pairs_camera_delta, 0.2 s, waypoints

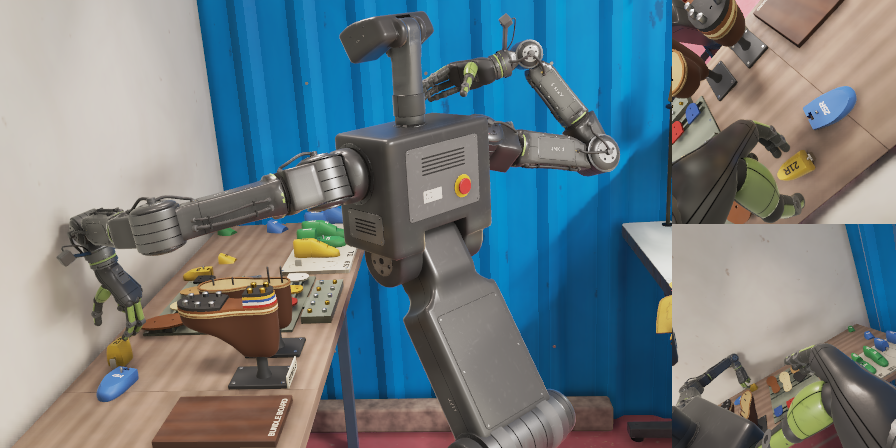R 245 -308 1680, -61 63 -48, -73 -21 65, 96, tips 15 -12 123, 21 106 124, 4 106 125, -13 107 122, -28 104 102. L -479 221 1572, -28 88 37, -92 -36 15, 55, tips 15 -12 124, 24 -82 126, 6 -82 125, -10 -40 66, -21 -39 60. Base. Camera 694, -9 -95 -29

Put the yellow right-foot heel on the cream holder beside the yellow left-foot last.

R: position x=+0 y=+0 z=+0 rotation rx=-0.1 ry=+0.0 rz=+0.0 thumb thumb_x=+0 thumb_y=+0 thumb_z=+0 | L: position x=+5 y=+19 z=+9 rotation rx=+0.3 ry=+0.6 rz=-0.3 grip=-1 thumb thumb_x=+0 thumb_y=+0 thumb_z=+0 index index_x=+0 index_y=-1 index_z=+0 middle middle_x=+0 middle_y=+0 middle_z=+0 ring ring_x=+0 ring_y=+0 ring_z=+0 little little_x=+0 little_y=+0 little_z=+0 | base forward=+0 left=+0 turn_left=+0.0
